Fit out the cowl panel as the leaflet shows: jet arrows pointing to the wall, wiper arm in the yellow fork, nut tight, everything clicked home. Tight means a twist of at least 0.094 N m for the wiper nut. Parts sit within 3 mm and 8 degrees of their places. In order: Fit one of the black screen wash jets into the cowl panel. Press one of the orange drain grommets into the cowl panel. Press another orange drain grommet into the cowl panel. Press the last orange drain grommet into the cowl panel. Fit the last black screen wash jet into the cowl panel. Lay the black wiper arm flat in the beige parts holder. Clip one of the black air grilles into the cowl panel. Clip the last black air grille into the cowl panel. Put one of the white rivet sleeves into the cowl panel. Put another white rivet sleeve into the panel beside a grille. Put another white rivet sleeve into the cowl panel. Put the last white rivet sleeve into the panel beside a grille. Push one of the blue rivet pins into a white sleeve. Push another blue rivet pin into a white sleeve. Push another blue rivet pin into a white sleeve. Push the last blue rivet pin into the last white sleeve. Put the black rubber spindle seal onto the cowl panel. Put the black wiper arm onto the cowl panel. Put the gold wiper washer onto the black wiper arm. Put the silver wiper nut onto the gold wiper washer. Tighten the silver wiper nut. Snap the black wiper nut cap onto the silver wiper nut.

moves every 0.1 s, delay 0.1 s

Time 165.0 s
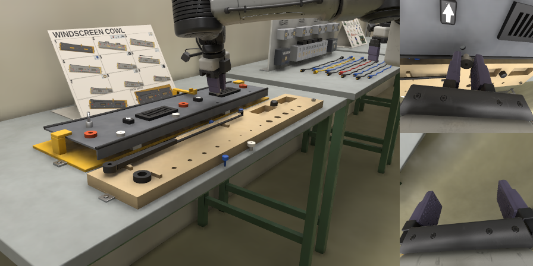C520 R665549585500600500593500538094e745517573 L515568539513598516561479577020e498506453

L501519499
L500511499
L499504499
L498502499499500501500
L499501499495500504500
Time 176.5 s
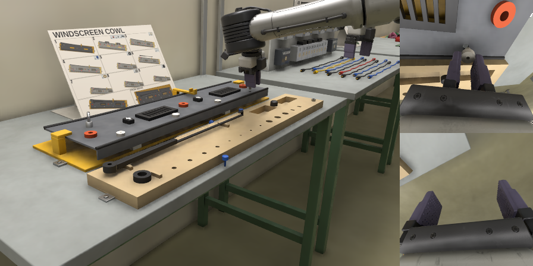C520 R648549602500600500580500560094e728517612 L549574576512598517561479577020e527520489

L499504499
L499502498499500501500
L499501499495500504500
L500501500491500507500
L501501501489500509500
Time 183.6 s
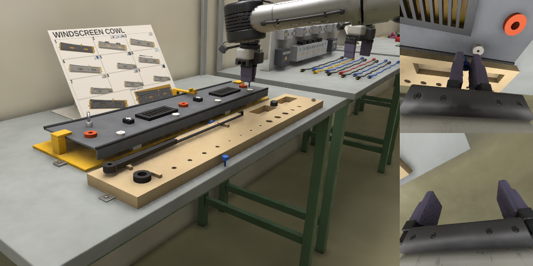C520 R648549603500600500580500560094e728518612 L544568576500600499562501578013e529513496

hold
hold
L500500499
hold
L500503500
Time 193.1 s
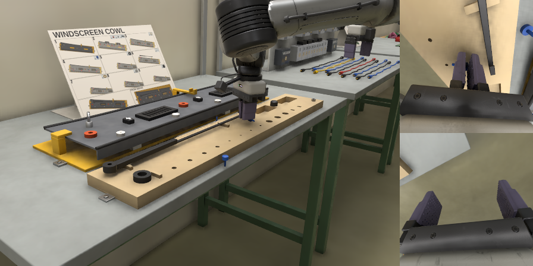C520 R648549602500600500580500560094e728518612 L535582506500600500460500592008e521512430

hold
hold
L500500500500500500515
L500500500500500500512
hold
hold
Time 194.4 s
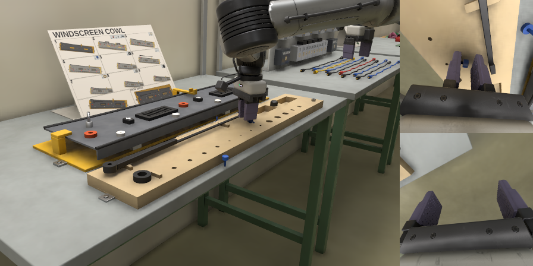C520 R645550601500600500581500558094e726518612 L535579506500600500460500592020e521511429

R460515472500508500500 L504476508500515500500
R457516471500509500460e451506502 L510478514500523500500e495493513
R457516470500509500460e449502500 L512477518500527500500
R456516470500508500460e448508495 L513478521500529500500
R456516469500508501460e449515490 L514479521500529499500
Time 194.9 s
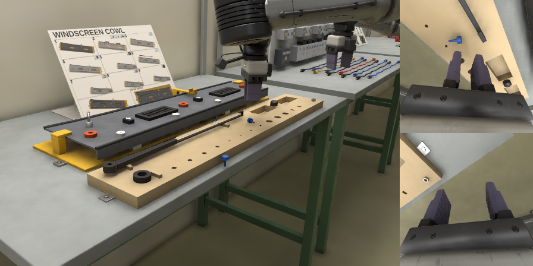C520 R624558586501600500589499545055e703523613 L539567513500600500495500600020e520507433

R456516469500509501468e451515487 L515479521500529499500
R457516470500509501500 L515479522500529500500
R457517471500509500500 L514480522500529500500
R460517473500508500500 L513481521500529500500
R469516478500507501500 L512483518500529500500
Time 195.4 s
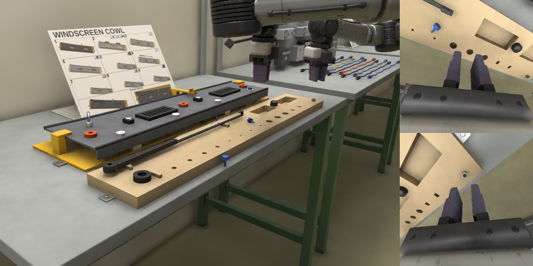C520 R599568569501600500596499529019e672532603 L547555525500600500551500586020e517505449

R478514484500506501500 L511485516500528500500
R489509492 L509489513500524500500
L507492510500520500500
L504495505500512500500
hold
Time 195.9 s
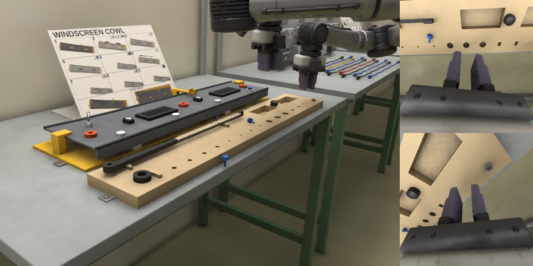C520 R593572565500600500597500524019e666535599 L551549531500600500580500560020e517504457

L500500500
hold
B499501500
B498507502
B496518507
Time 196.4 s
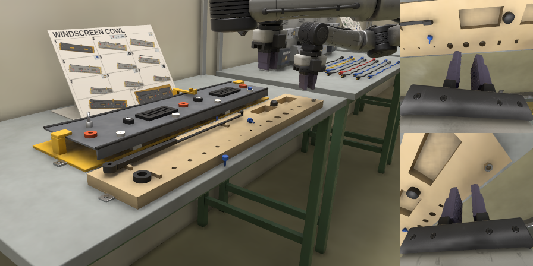C520 R593572564500600500597500524019e666535599 L551549530500600500580500560020e517504456

B492530512
B488542517
B487552521
B487560524
B486563525
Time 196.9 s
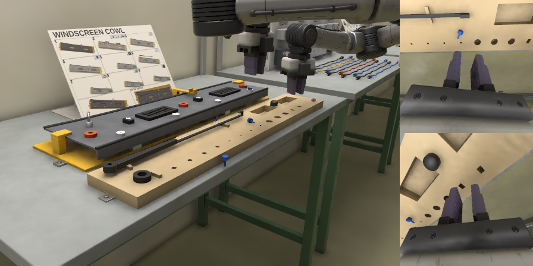C520 R573572541500600500595500530019e644535581 L534549505500600500576500565020e504504428

B487564525
B489562524
B491557523
B493550520
B495539516
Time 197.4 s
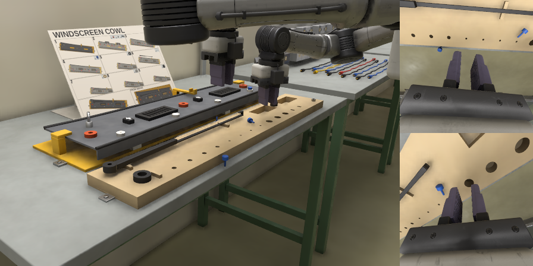C520 R546572509500600500592500538019e614535555 L510549469500600500570500571020e488504391

B497527511
B499514506
hold
hold
hold
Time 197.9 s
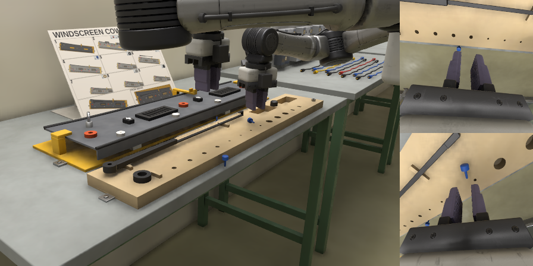C520 R540572502500600500592500540019e606535548 L505549461500600500569500573020e484504382

hold
hold
hold
hold
R500509500
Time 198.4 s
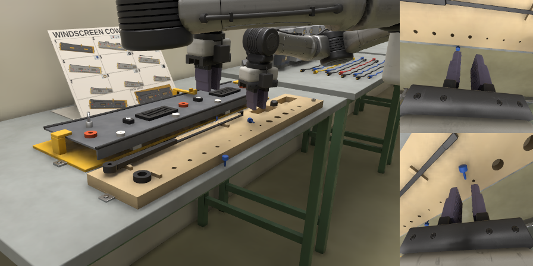C520 R540572502500600500592500540019e607535549 L505549461500600500569500573020e484504383

R500518499500499500500
R500523499
R500523499500499500500
R500519500500499500500
R500515500
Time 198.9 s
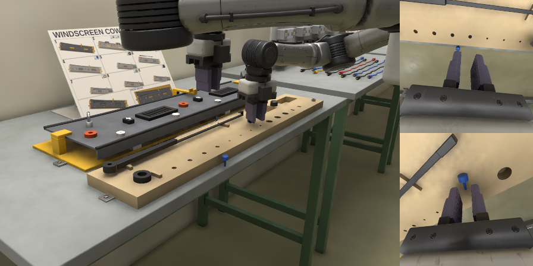C520 R540582502500600500591500542019e608540547 L505549461500600500569500573020e484504383

R500508500
R500503500
hold
R500500500500499500481
hold
R500500500500500500500
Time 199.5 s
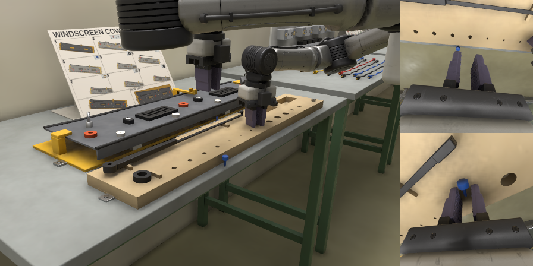C520 R540584502500600500590500543019e608541546 L505549461500600500569500573020e484504383

hold
hold
hold
hold
hold
hold
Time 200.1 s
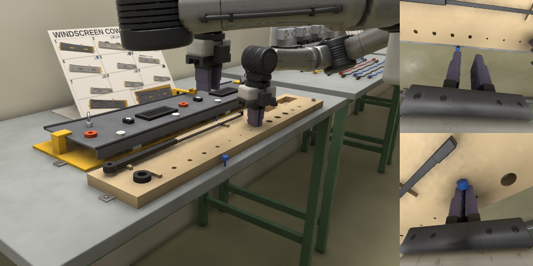C520 R540584502500600500591500542003e608541546 L505549461500600500569500573020e484504383

hold
R500493500 L500500500500500500508
R500485500
R500480501
R500478500
R498473500500497502500
R495466499501493505500e495481507
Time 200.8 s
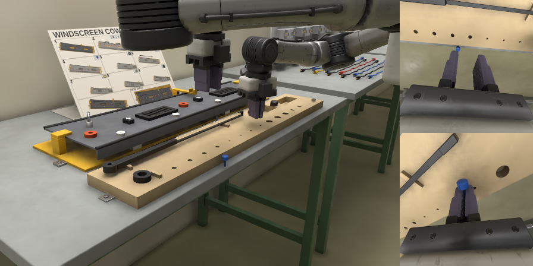C520 R540577502500600500591500542003e608538548 L505549461500600500569500573028e484504383

R488459499501490508500e492476507
R482455498502487511500
R481466498502482515500
R485480498503478518500
R488489499503476519500
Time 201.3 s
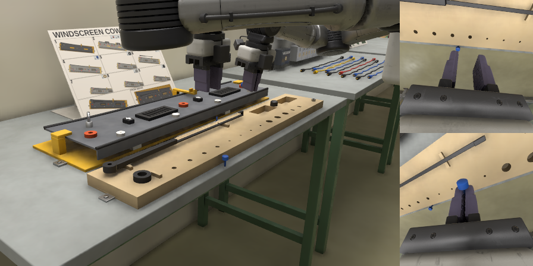C520 R534557501483599501579513560003e604527551 L505549461500600500569500573028e484504383

R488490498503475519500 L501499502500500499500
R487490498503476519500 L499491511500498494500
R487490497503476519500 L497482523500497487500
R487490497503476519500 L495474535501495481500
R486491497503476519500e514501508 L494469542501494477500
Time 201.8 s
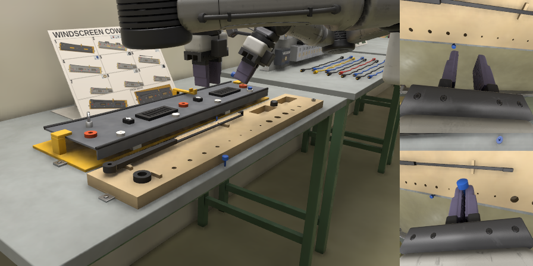C520 R527552500452587492538529588003e611527555 L505546466509600500567494574028e483503386

R486492496503476520500e513501507 L494466545501493475500
R486491496503476520500 L495465545501493475500
R487492496502476519500 L498471543501494475500
R487493496502477517500 L503479539501494477500
R489495497502481515500 L510497527501496486500
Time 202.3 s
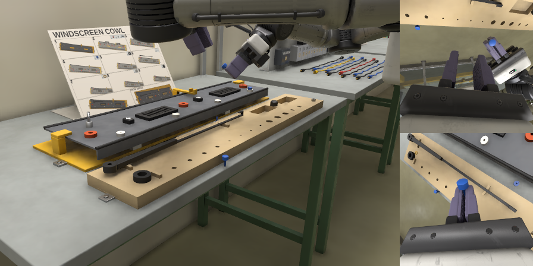C520 R520547498433568470486528595003e617528558 L502529488550586504549467581028e484502406

R492495498502487511500 L514511514
R496498498501493506500 L511513504500500499500
L504506500
hold
hold
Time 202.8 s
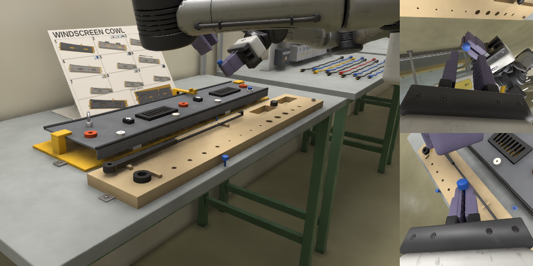C520 R516545497430557458463521590003e618528559 L507530496561579507542461582028e485506413

L508510501500500501500
L515520502
L515521502
L511514502
L508510501e500501499
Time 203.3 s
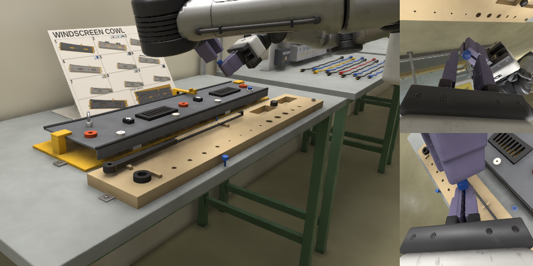C520 R516545497430557458463521590003e618528559 L511537497561579507542461582028e485510413

L506509501e500501499
L504506500
hold
hold
L499499500500500500472
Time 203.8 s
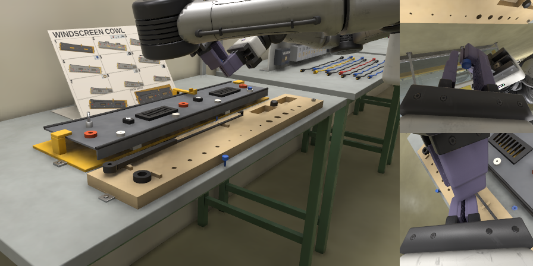C520 R516545497430557458463521590003e618528559 L514540497561579507542461582028e485510413

hold
L500500500
hold
hold
hold
hold
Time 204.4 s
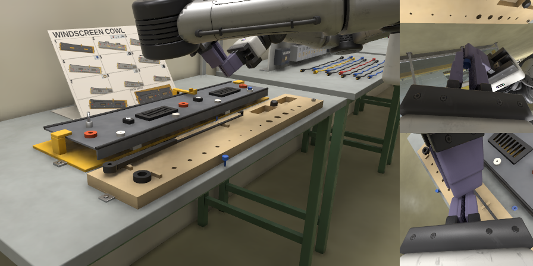C520 R516545497430557458463521590003e618528559 L514540497561579507542461582013e485510413

hold
R500500500500500500514
R500500500500500500510
hold
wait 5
R509493505
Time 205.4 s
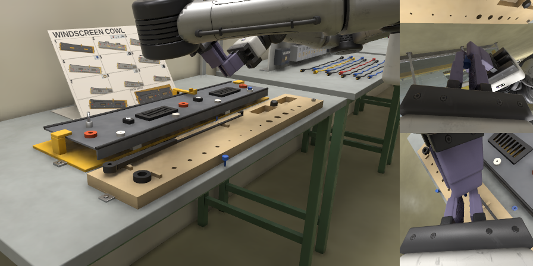C520 R516545497430557458463521590013e618528559 L514540497561579507542461582013e485510413

R519485512 L499498500
R529482520500502497500 L494491500
R535486525500506494500 L487482498500500501500
R539495528500512488500e532483516 L480479490500501504500
R541504531501516482500 L479484481500502509500
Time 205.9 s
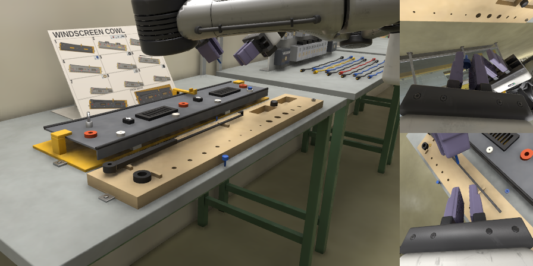C520 R529539505431561462470523592013e628524565 L510535496560580507543461582013e485509412

R542508533501519479500 L487501470500504515500
R543510533500520479500 L495517461499506521500
R544510533500520479500 L500526456499506523500
R544510533501520479500 L500526456499506524500
R544509534501520479500e526483506 L500524458499506523500
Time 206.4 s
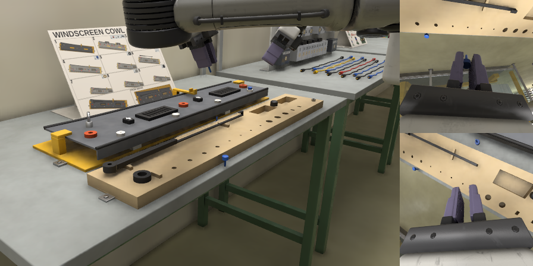C520 R552543522448584483512526596013e644516571 L505540478531595503559478578013e483504398

R544509533501520479500e526485505 L499521462499506521500
R545509533500520478500e526487504 L500517469499504517500
R545509532500519478500e523489502 L499514479499503512500
R543508532501519479500e524490502 L493513499499501507500
R540507530501518481500 L487513519
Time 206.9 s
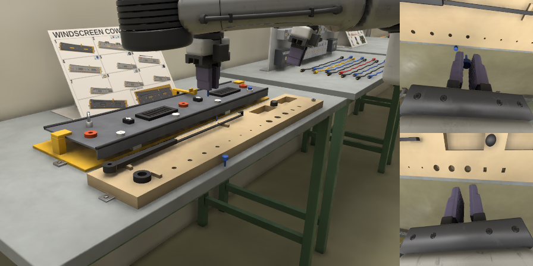C520 R577547540482598498555512583013e660508573 L504550463500600500569500573013e484504384

R533506525501515484500 L481516536500498500500
R525504518501511488500 L477519544500497500500e499507539
R514502509500506493500 L475521546500497500500e501507542
L474521547501497501500
L475522546501497501500
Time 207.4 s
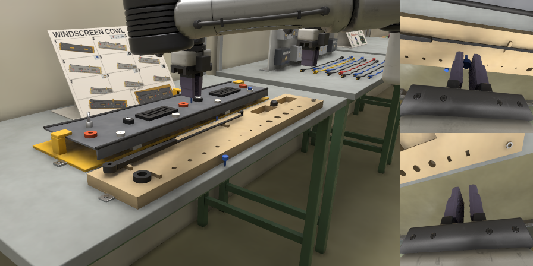C520 R588549548500600500569500573013e666506573 L494559482500600499566500575013e484508399

L477522544501497500500
L482520535501497500500
L487517525
L493510512
hold
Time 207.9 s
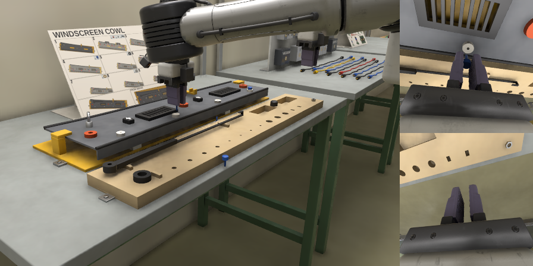C520 R588549548500600500569500573013e666506573 L484569500500600500562500578013e487513418

L500500501
hold
hold
L500502500
L499505500501500501500
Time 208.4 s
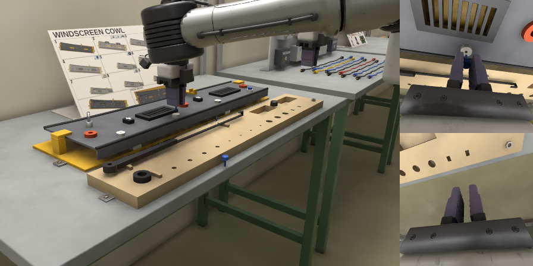C520 R588549548500600500569500573013e666506573 L484570501500600500562500578013e488514419

L499507500
L500508500
hold
hold
hold
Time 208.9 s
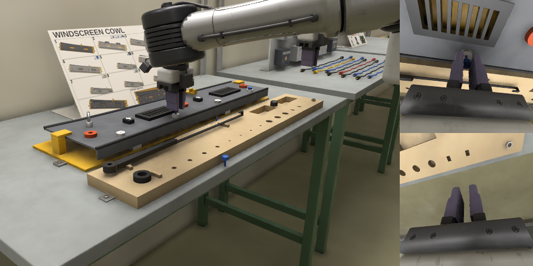C520 R588549548500600500569500573013e666506573 L484573501499600501562500578013e488516419

L500504500
L500507500
L500510500
L500511500
L500510500e500500502
L500511500e501503502
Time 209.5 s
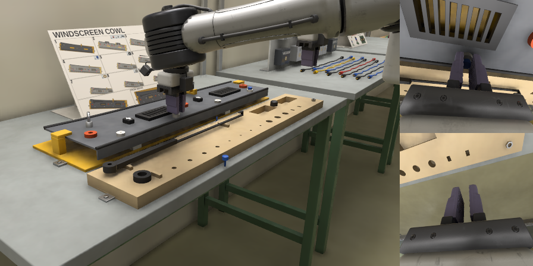C520 R588549548500600500569500573013e666506573 L484575501499600501563500578013e488517420

L500509500e501503501
hold
hold
hold
L500503500
L500500500
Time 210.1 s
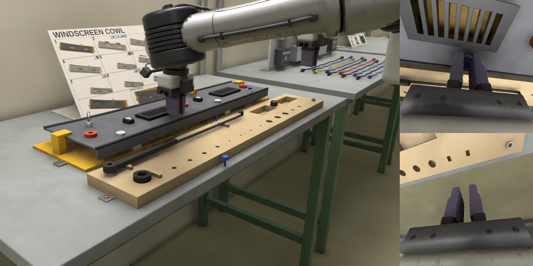C520 R588549548500600500569500573013e666506573 L484576501499600501563500578013e488516420

L500499500
hold
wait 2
L500500500500499500515
L500500500500499500510
hold
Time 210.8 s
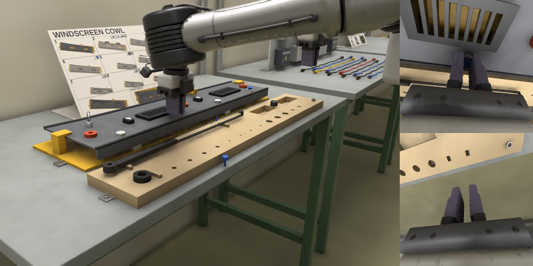C520 R588549548500600500569500573013e666506573 L484576501498600501562500579014e488516420

hold
hold
hold
hold
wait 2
R488504496500500500506 L500494500
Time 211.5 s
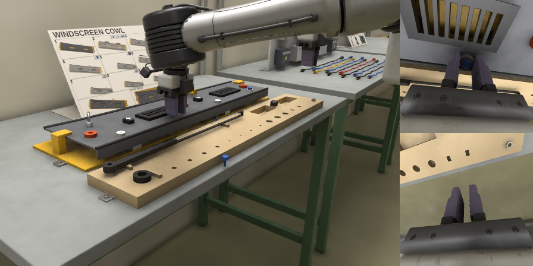C520 R588549548500600500569500573013e666506573 L484576501499600501562500579023e488516420

R474509490500499500500 L501487498
R461513485 L505477488500501500500
R454514482500499500500 L512472475499502500500
R451516480500498500500 L519472464499503499500
R450517480e446508490 L523474458
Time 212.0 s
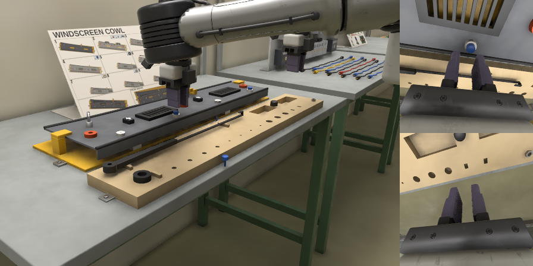C520 R573554543500600500568500573019e650510572 L487568496499600501563500578023e486513414

R450516480500498500500 L524476454500503499500e493485456
R450515480 L525477454500503500500
R450516480500498501500 L524477455499503499500
R450517480 L524479457499503499500
R450516481501498501500 L520482464
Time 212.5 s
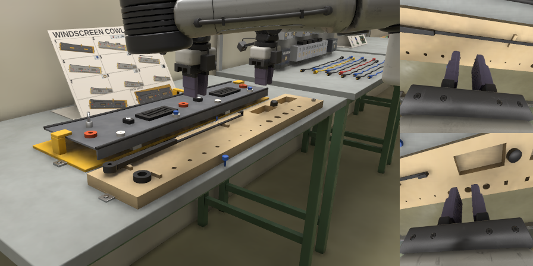C520 R547562533501600499565500576019e622515565 L499555473499600501567500574023e483506393

R450516481 L515487473499502499500
R451516481500498500500 L508493486
R455516483
R464515487e469503472
R475514491500499501500
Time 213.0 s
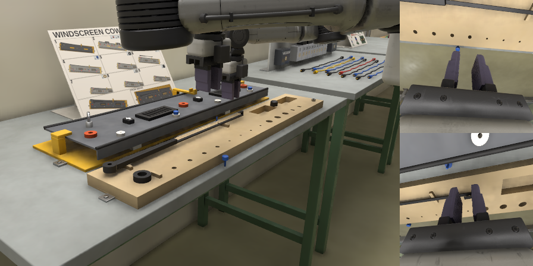C520 R520572522501600500563500578019e596520546 L505549461500600500569500573023e484504383

R487509496
hold
hold
L500500500
hold
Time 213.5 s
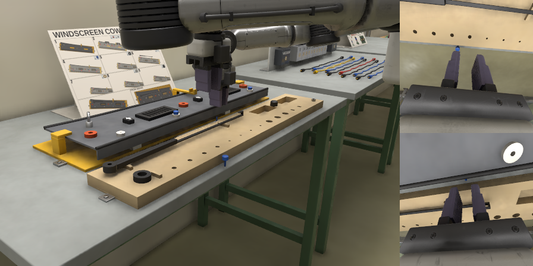C520 R515575520500600500562500578019e593521543 L505549462500600500569500573023e484504383

hold
R500509500
R500519500
R500525499
R500524499
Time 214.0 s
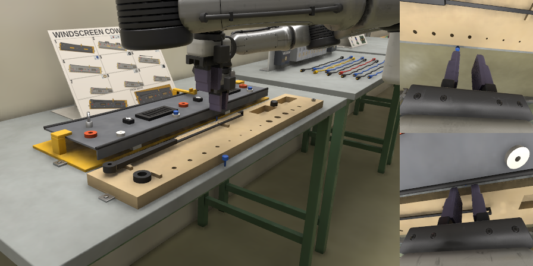C520 R515580520500600500562500578019e593523543 L505549462500600500569500573023e484504383

R500521500
R500516501
R500509501
hold
hold
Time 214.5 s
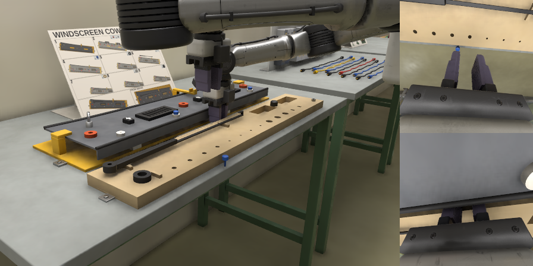C520 R515588520500600500562500578019e593528540 L505549461500600500569500573023e484504383

R500499500501500500481
hold
R500500500
hold
hold
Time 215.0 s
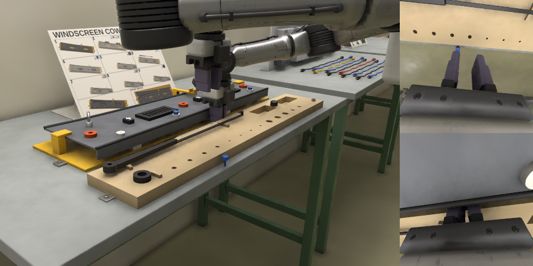C520 R515588520500600501562499578003e593527540 L505549461500600500569500573023e484504383

hold
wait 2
R500487500 L500500500500500500505
R500474500
R499465500e500480509
R500464500499500501500e500478510
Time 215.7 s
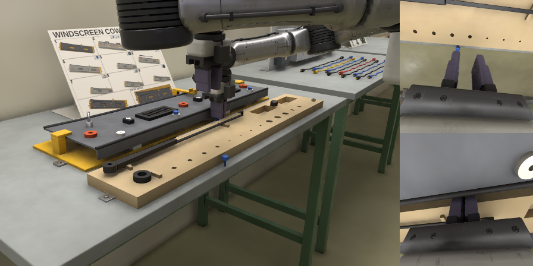C520 R515583520500600500562500578003e593525542 L505549461500600500569500573027e484504383

R499464498498499505500e505483512
R499465495496498509500
R500463488495497515500
R500463481493496519500 L500500501500500499500
R499473483491496523500 L499498504502498494500
